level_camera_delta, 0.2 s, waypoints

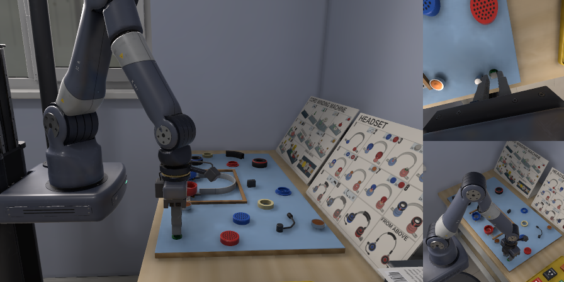R -77 366 629, -1 100 1, 5 1 -100, 21. Base. Camera 409, 0 25 97, 100 -1 0

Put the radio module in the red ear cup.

R500510499 B500500500
